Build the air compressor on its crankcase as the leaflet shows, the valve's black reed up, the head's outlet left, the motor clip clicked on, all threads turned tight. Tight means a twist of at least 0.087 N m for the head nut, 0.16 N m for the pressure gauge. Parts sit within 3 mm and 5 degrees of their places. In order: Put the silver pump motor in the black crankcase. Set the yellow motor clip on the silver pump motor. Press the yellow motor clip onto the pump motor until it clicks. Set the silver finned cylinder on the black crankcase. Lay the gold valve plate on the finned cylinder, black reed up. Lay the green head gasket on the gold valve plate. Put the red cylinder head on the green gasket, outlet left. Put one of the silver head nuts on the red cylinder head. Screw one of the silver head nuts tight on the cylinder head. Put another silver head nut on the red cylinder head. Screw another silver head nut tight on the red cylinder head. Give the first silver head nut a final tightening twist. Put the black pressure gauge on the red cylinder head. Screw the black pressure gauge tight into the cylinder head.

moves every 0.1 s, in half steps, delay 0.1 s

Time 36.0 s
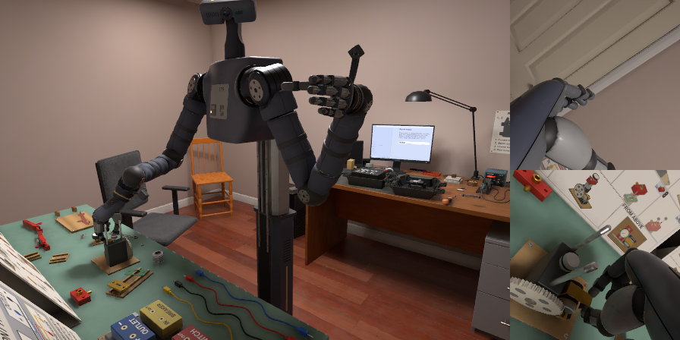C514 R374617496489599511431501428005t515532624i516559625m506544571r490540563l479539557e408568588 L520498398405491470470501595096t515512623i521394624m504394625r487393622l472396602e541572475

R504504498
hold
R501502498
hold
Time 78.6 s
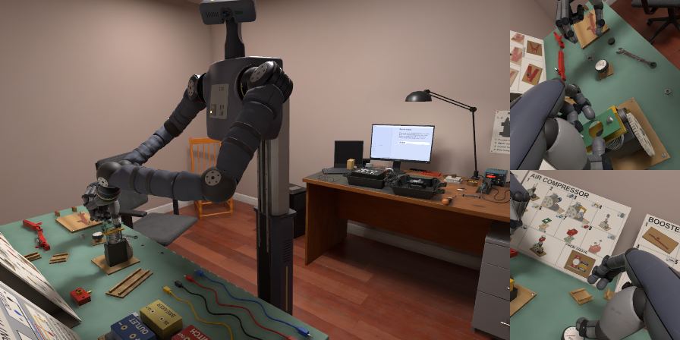C514 R351601529505581442448452429046t515516624i524577626m507577626r490540566l479539560e401538632 L384602484503600506575501434014t517475606i518434608m506456567r490458559l479460554e475557443

L500510500
L501510498
L501510498
L500512500
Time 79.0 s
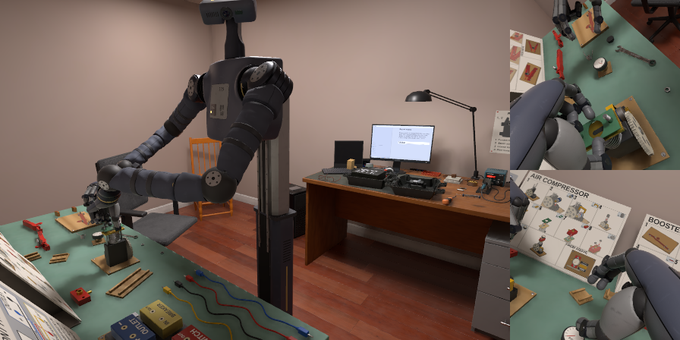C514 R351601529505581442448452429046t515516624i524577626m507577626r490540566l479539560e401538632 L384604484503600506575502434014t517475606i518434608m506456567r490458559l479460554e475557444

L500510500
hold
hold
hold
Lt500499500i500502499
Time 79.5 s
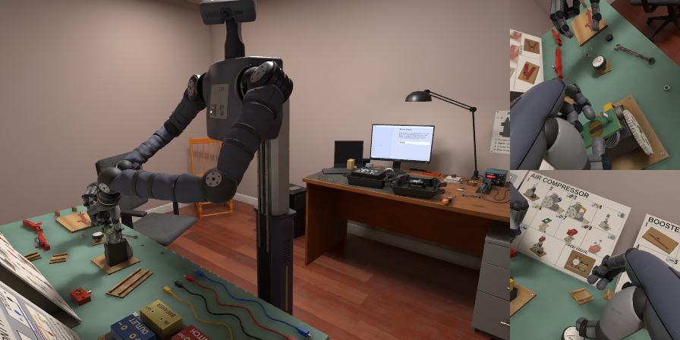C514 R351601529505581442448452429046t515516624i524577626m507577626r490540566l479539560e401538632 L384605484503600506575502434014t517475606i518434608m506456566r490458559l479460554e475558444

Lt501500500i500501500
Lt500502500i500498500
Lt500503500i500497500
Lt499505500i500495500
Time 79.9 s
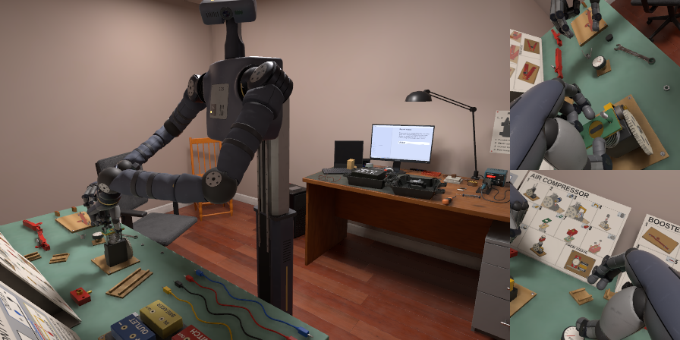C514 R351601529505581442448452429046t515516624i524577626m507577626r490540566l479539560e401538632 L384605484503600506575502434016t518476607i518433608m506456566r490458559l479460554e475558444

Lt499506500i499492500m500500502r500500502l500500501
Lt499504500m500501504l500500502
Lm500502505
Lm500501506r500500502l500500502
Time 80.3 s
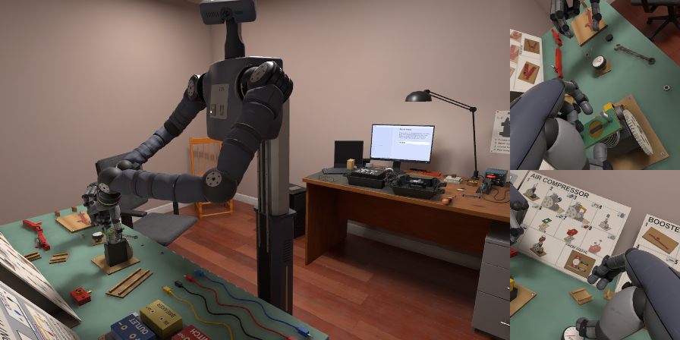C514 R351601529505581442448452429046t515516624i524577626m507577626r490540566l479539560e401538632 L384605484503600506575502434026t517482607i517425608m506457569r490459561l478460555e475558444

Lm500499505r500500502
L500494500m500498505r500500502l500500502
L500482500m499498504r500500502
L500464500m500499501r500500502
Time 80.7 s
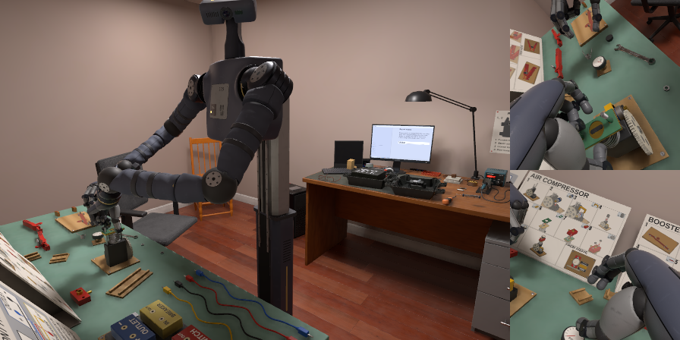C514 R351601529505581442448452429046t515516624i524577626m507577626r490540566l479539560e401538632 L384605484503600506575501434026t517482607i517424608m506457575r490459563l478460557e475558444

L500450500m500500498l501500501
L498440499r500500501
L500438497r500501501
L500446497l500501501
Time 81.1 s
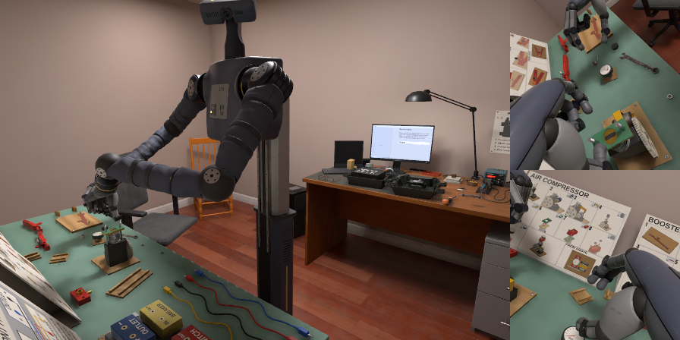C514 R351601529505581442448452429046t515516624i524577626m507577626r490540566l479539560e401538632 L384593484503600506575502434026t516482607i517424608m506456575r490459565l479460559e474555442

L498458496r500501501
L500474497
hold
L500498500l501500500
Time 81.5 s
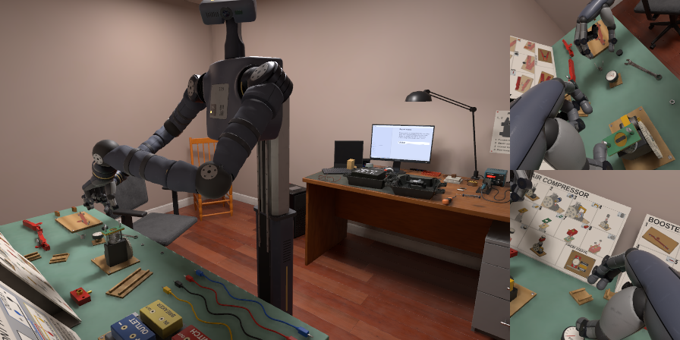C514 R351601529505581442448452429046t515516624i524577626m507577626r490540566l479539560e401538632 L384586483503600506575502434026t516482607i517424608m506456575r490460566l478461559e473553439

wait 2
Lt500500501i499499502
Lt501504508i498493509
Lt503514515i498482515
Lt499524515i499477513
Lt499524508i501483506
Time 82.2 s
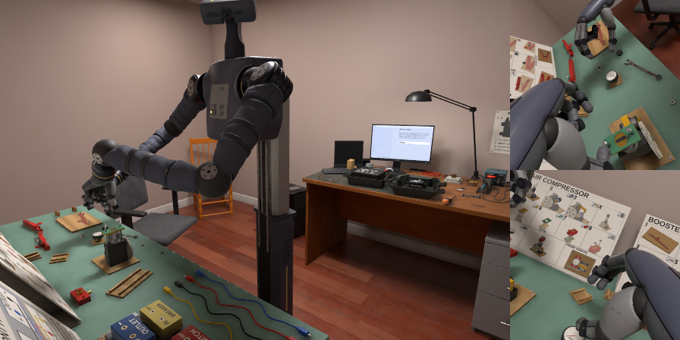C514 R351601529505581442448452429046t515516624i524577626m507577626r490540566l479539560e401538632 L383586483503600506575502434037t518487616i514415619m506456575r490460566l479461559e472552439

Lt499515501i501490499
Lt498507499
hold
hold
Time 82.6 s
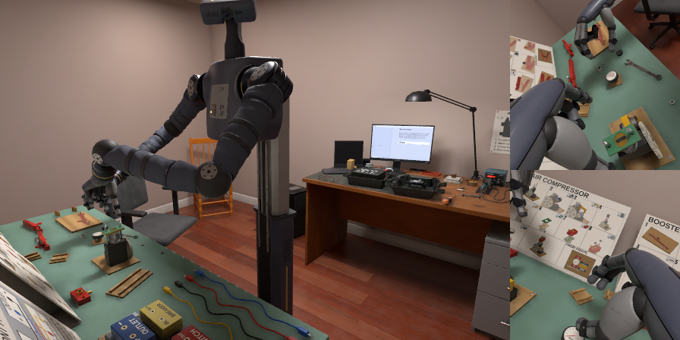C514 R351601529505581442448452429046t515516624i524577626m507577626r490540566l479539560e401538632 L383586483503600506575502434069t517510624i515397625m506456575r490460566l479461559e472552439

hold
L501492496498500503500t500490501i500504500
L501482491493500507500t500487501
L502470480486500512500t500493501i500502500
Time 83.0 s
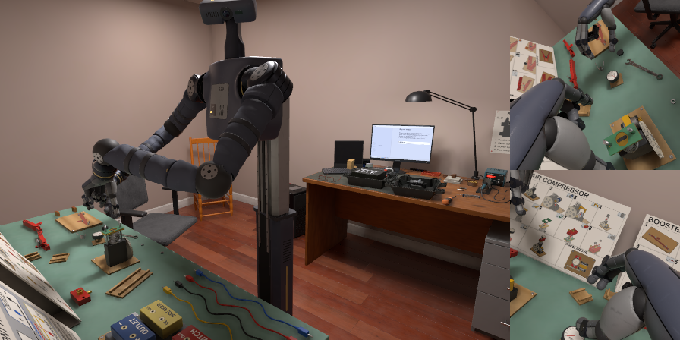C514 R351601529505581442448452429046t515516624i524577626m507577626r490540566l479539560e401538632 L383585483502600505575502434066t515509624i515400626m506456575r490460566l479461559e473552439

L505464469481500516500t500496500i500498499
L505468447476498520500
L505482430471500524500t500501500i500494498
L507512414468500528500t500495501i500498500m500500499
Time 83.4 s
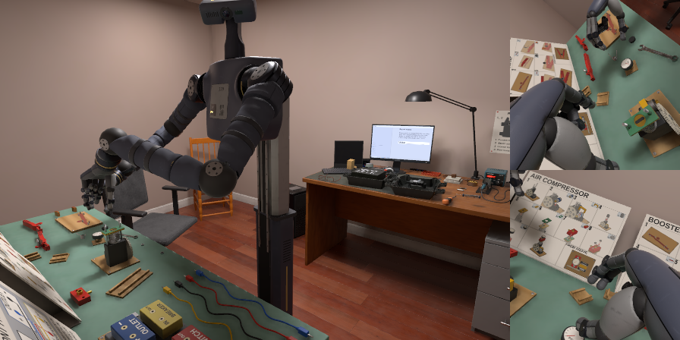C514 R351601529505581442448452429046t515516624i524577626m507577626r490540566l479539560e401538632 L384578475491599492575501434053t515500624i515407627m506456575r490460566l479461559e476550434

L506544409466500530500t500499500i500494498
L506574419469500527500i500497499
L506592433472500522500i500500499
L505596452477500518500t500501500i500503500m500500501
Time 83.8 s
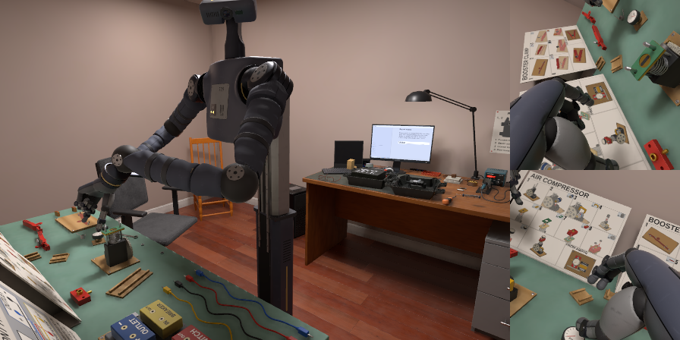C514 R351601529505581442448452429046t515516624i524577626m507577626r490540566l479539560e401538632 L384589454469589467575501434054t515499625i515403626m506456574r490460566l479461559e489552429

L503590468482500514500i500503500
L501580481487500511500t500495501i500503501m500501500
L501568488491500509500t500486500i500511501m500500497r500500497l500500498
L503548492493500507500t500499500i500501500m500500499r501500500l501500500
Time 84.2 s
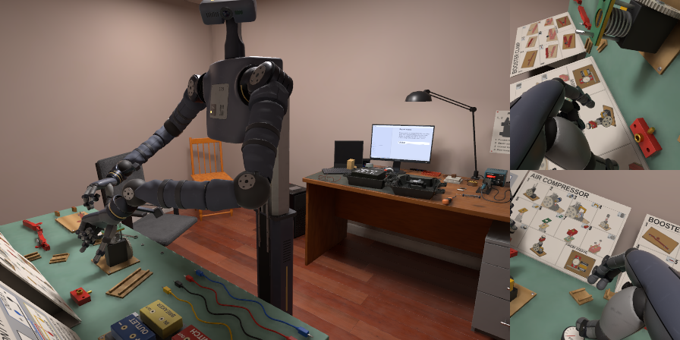C514 R351601529505581442448452429046t515516624i524577626m507577626r490540566l479539560e401538632 L384607447461581456575500434049t515497625i515407626m506457574r490460566l479461559e496557432

L503532495t500494500i500507500m500500499r500500499l500500499
L501514498498500503500t500509499i500494498m500500502r500500502l500500501
L500504500i500495499
Lr500500501
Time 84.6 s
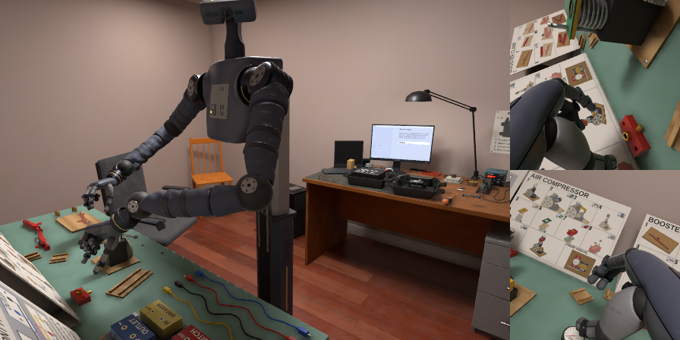C514 R351601529505581442448452429046t515516624i524577626m507577626r490540566l479539560e401538632 L385612446459579454575500433043t515492625i515413626m506457573r490460565l479461559e498560435

Lt500503500
L500502500
L498510496
L493522493
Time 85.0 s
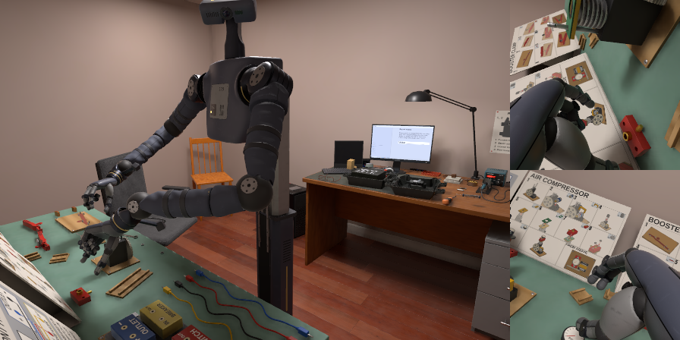C514 R351601529505581442448452429046t515516624i524577626m507577626r490540566l479539560e401538632 L384613446459579454575500434053t515500624i515406626m506457574r490460566l479461559e498560435

L486538488
L484550484
L486548482
L486540485500500500500
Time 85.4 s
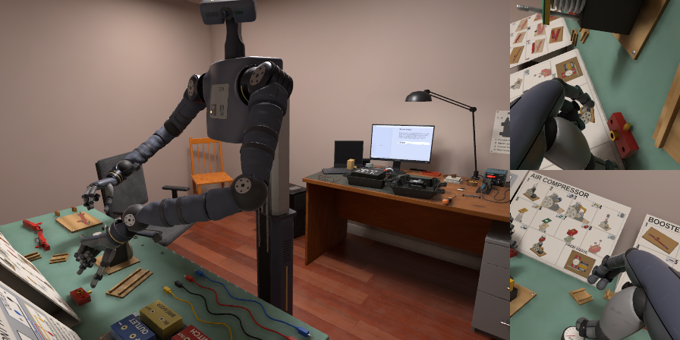C514 R351601529505581442448452429046t515516624i524577626m507577626r490540566l479539560e401538632 L382622443459579454575500434053t515500624i515406626m506457574r490460566l479461559e494560437

L489534487
L491528489
L493524490
L493520490
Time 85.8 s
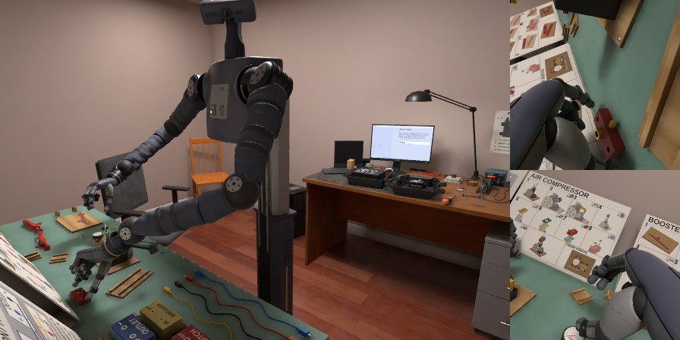C514 R351601529505581442448452429046t515516624i524577626m507577626r490540566l479539560e401538632 L379629441459579454575500434053t515500624i515406626m506457574r490460566l479461559e489560438

hold
L498502499
hold
hold
Lt500496500i500503500
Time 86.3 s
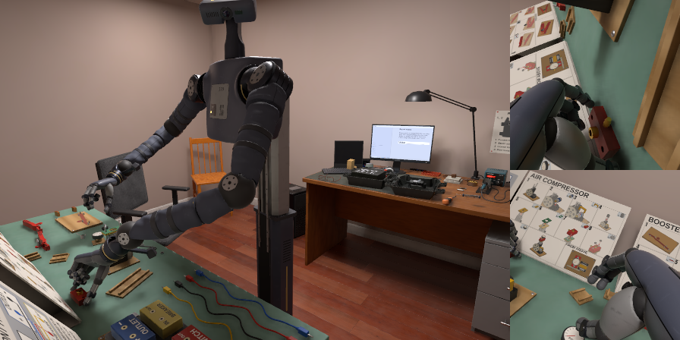C514 R351601529505581442448452429046t515516624i524577626m507577626r490540566l479539560e401538632 L378631440459579454575500434053t515500624i515406626m506457574r490460566l479461559e487559438

Li500504500
Lt500496500i500504500
Lt500496500i500504500
Lt500496500i500504500
Lt500496500i500504500
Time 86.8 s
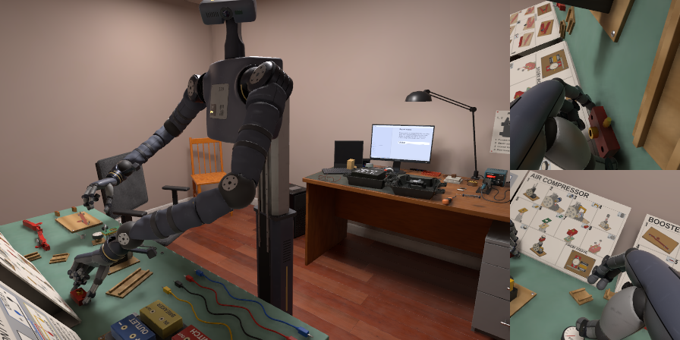C514 R351601529505581442448452429046t515516624i524577626m507577626r490540566l479539560e401538632 L378631440459579454575500434045t515494624i515412626m506457574r490460566l479461559e487559438

Lt500496500i500504500
Lt500496500i500504500
Lt500496500i500504500
Lt501500500i500501500
Lt500494500i500507500m500500499r500500499l500500499
Lt501486499i501513499m500500497r500500497l500500497
Lt501482498i501517498l501500497
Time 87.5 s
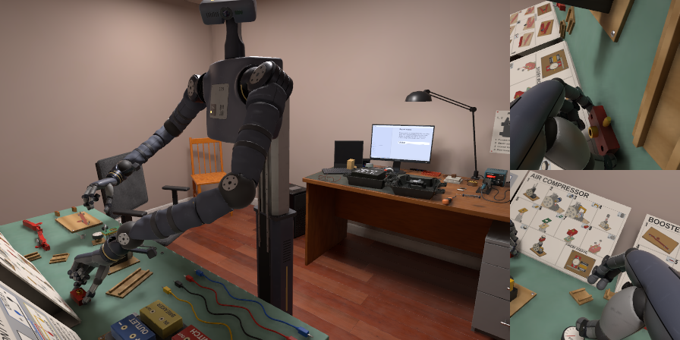C514 R351601529505581442448452429046t515516624i524577626m507577626r490540566l479539560e401538632 L378631440459579454575500434039t515490624i515417626m506456574r490460565l479461559e487559438

Lm500500497r500500497
Lt501481498i502518498m500500497r500500497l501499498
Lt501482498m500500497r500500497l501499498
Lm500500497r500500497l500500498
L500498500i501518498m500500497r500500497l500500498
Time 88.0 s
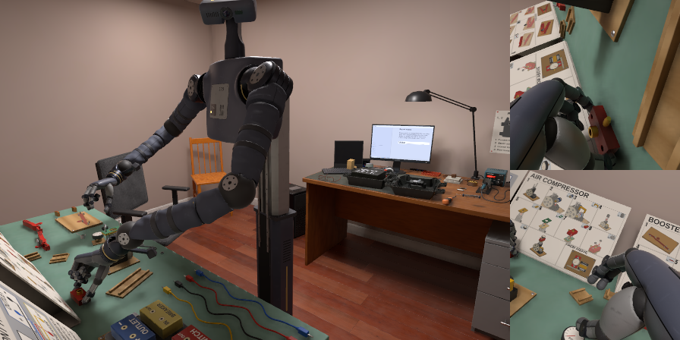C514 R351601529505581442448452429046t515516624i524577626m507577626r490540566l479539560e401538632 L378631440459579454575500434037t515489624i516418626m506456569r490460561l479460555e487559438

L500490500
L500478500m500500497r500499498l500499498
L502468501500502500500
L502462501500504500500
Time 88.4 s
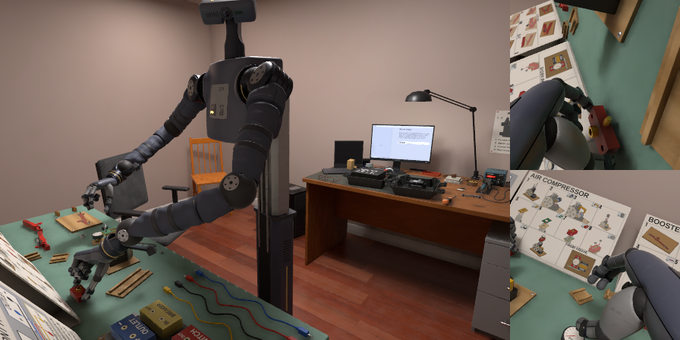C514 R351601529505581442448452429046t515516624i524577626m507577626r490540566l479539560e401538632 L378628440459579454575500433037t515489624i515418626m506456565r490460558l479460552e488559437

L502452504501510498500m500499498r499499499l500499499
L501442508501516498500
L502428514500524500500
L507418522500534500500r500499499
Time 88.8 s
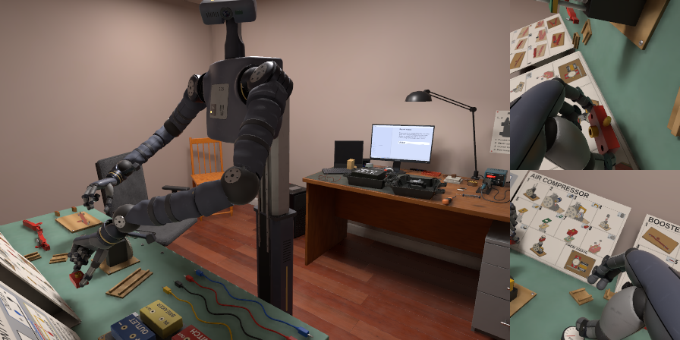C514 R351601529505581442448452429046t515516624i524577626m507577626r490540566l479539560e401538632 L379617441455579458568500427038t515489624i515418626m506455563r490459557l478458551e489554431

L510406531500542500500
L510400541501550498500
L512404555501558498500e483432461
L513414565501566498500e483460483
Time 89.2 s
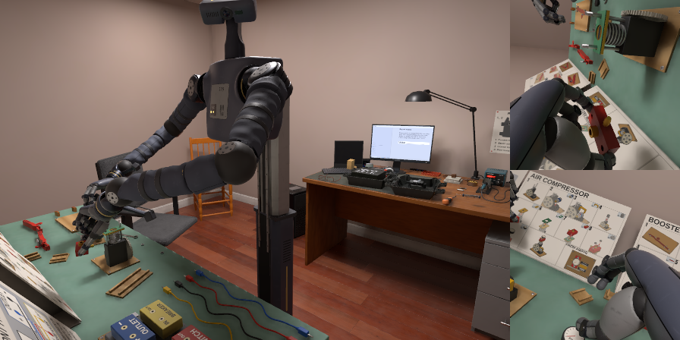C514 R351601529505581442448452429046t515516624i524577626m507577626r490540566l479539560e401538632 L380599448445579472546500411038t515489624i515418626m506455563r490458556l478458551e488538418

L513436575501570498500
L512452580502570501500
L512476577502570501500
L508496572501570498500
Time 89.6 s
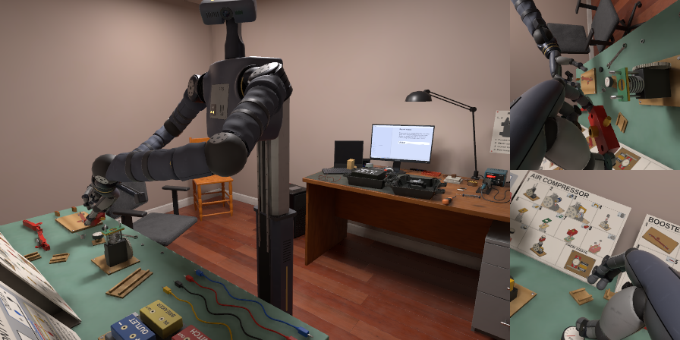C514 R351601529505581442448452429046t515516624i524577626m507577626r490540566l479539560e401538632 L383584467438579505492499400038t515489624i515418626m506455563r490458556l478458551e483533417

L506514563501566498500
L505524552500558500500e438506542
L503530537500548500500e445504539
L501528526500538500500e453504538
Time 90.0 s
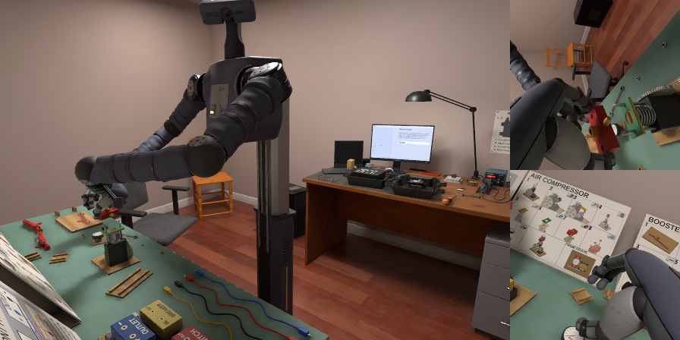C514 R351601529505581442448452429046t515516624i524577626m507577626r490540566l479539560e401538632 L385588480447579532448500415038t515489624i515418626m506455563r490458556l478458551e471535425

L501522516500528500500
L501514508500518500500
L502506504
hold
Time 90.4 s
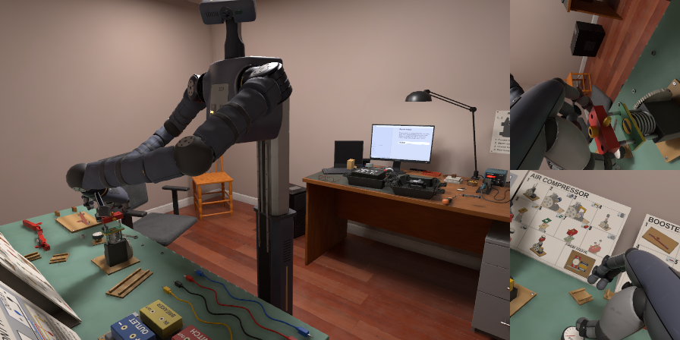C514 R351601529505581442448452429046t515516624i524577626m507577626r490540566l479539560e401538632 L385592483454579541434500425038t515489624i515418626m506455563r490458556l478458551e463536431

hold
hold
L500502500498500499500
L500506500500502497500
L500510500
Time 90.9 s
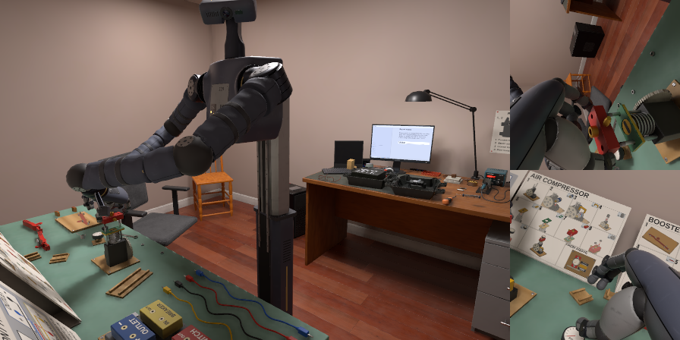C514 R351601529505581442448452429046t515516624i524577626m507577626r490540566l479539560e401538632 L385592484454579541433500426038t515489624i515418626m506455563r490458556l478458551e462536432

L500510500
L500510500
L500510500
L500510500
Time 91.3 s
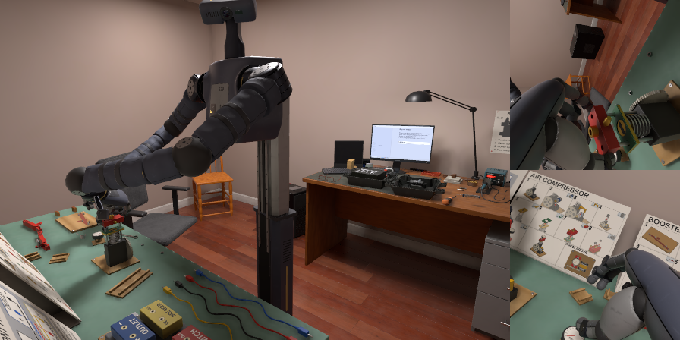C514 R351601529505581442448452429046t515516624i524577626m507577626r490540566l479539560e401538632 L385595484455579541432501426038t515489624i515418626m506455563r490458556l478458551e462537433

L500510500
L500510500
L500510500
L501510498
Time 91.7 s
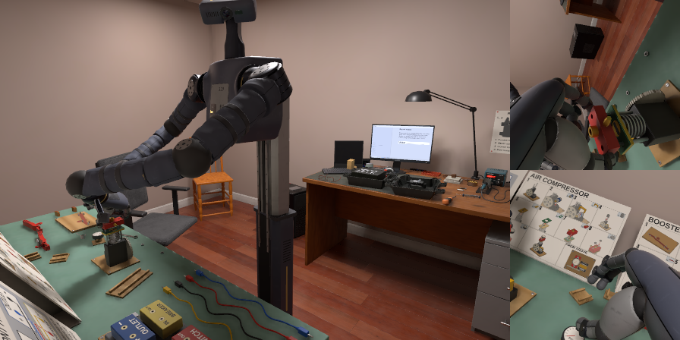C514 R351601529505581442448452429046t515516624i524577626m507577626r490540566l479539560e401538632 L385597484455579541432501426038t515489624i515418626m506455563r490458556l478458551e461538434

L503510500
L502510501
L500510500
L500508500t499482498r500499499
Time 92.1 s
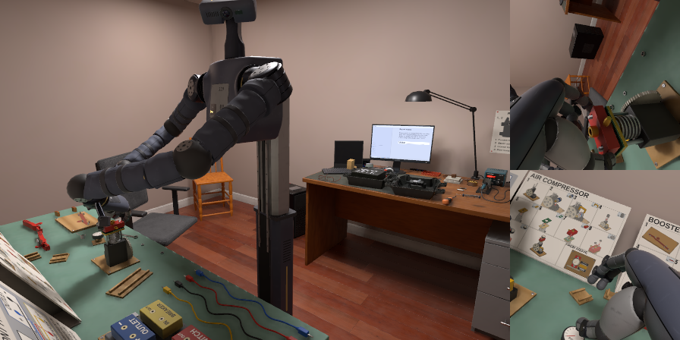C514 R351601529505581442448452429046t515516624i524577626m507577626r490540566l479539560e401538632 L385599484455579541433501426038t515489624i515418626m506455563r490458556l478458551e461539435

hold
hold
hold
hold
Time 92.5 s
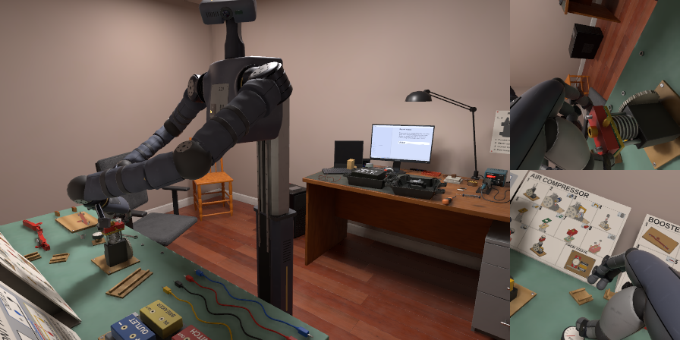C514 R351601529505581442448452429046t515516624i524577626m507577626r490540566l479539560e401538632 L385600484455579541433501426037t514489624i515418626m506455563r490457556l478458551e461539436

Lt501491499i501509499
Lt501500500i500501500
Lt500501500i500499500
Lt500502500i500497500
Lt499503500i500496500
Lt500507500i500493500m500501503r500501502l500501501
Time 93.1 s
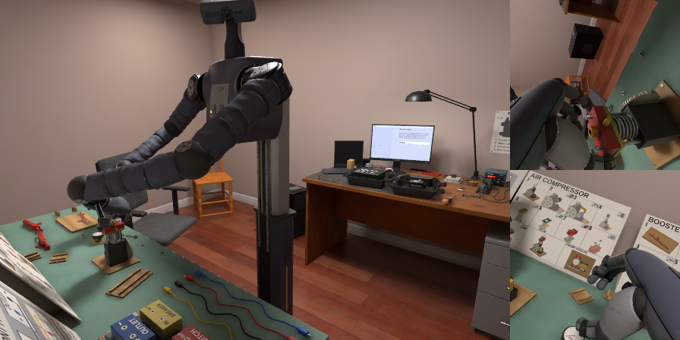C514 R351601529505581442448452429046t515516624i524577626m507577626r490540566l479539560e401538632 L385600484455579541432501426041t514492624i515416625m506455563r490457556l478458551e461539436

Lt501506500m500500506r500502506l501503503
Lt501503500m500500506r500501504l500502505
Lm500500506l500501503
Lm500501505r500501505l500500502
